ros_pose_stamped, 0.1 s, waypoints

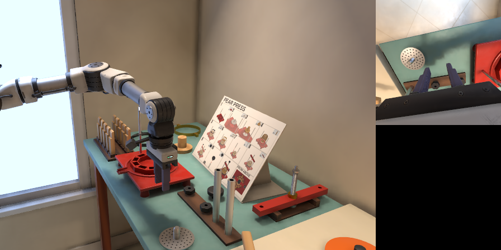R 665 -416 885, 1 0 -100, 0 100 0, 40. Base. Camera 311 -1170 1349, 48 82 -32, 87 -50 2
pose: {position: {x: 0.6650, y: -0.4160, z: 0.8854}, orientation: {x: -0.002, y: 1.000, z: 0.002, w: 0.005}}
gripper: {position: 0.0399}
base: {forward: 0.0000, left: 0.0000, turn_left: 0.000}

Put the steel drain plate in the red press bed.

pose: {position: {x: 0.6665, y: -0.4810, z: 0.8624}, orientation: {x: -0.001, y: 1.000, z: 0.000, w: 0.000}}
